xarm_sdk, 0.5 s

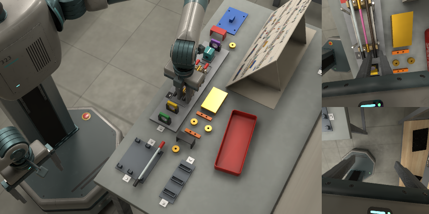R 436 -221 1024, 0 0 -100, 0 -100 0, 128. L 508 333 922, 0 0 -100, 98 21 0, 23. Base. Camera 1054 -260 2198, -39 34 -86, 72 69 -5
right.set_servo_cartesian([436.5, -221.1, 1024.3, 179.9, 0.1, -0.1])
right.set_gripper_position(850)
left.set_servo_cartesian([508.2, 332.6, 922.3, -179.8, -0.2, 102.0])
left.set_gripper_position(155)
base.move(0.0, 0.0, 0.0)

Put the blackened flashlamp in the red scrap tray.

right.set_servo_cartesian([436.4, -221.0, 1024.4, 180.0, 0.2, -0.1])
left.set_servo_cartesian([507.8, 332.8, 921.8, -180.0, 0.2, 102.5])
left.set_gripper_position(2)
base.move(-0.1, 0.1, 0.0)
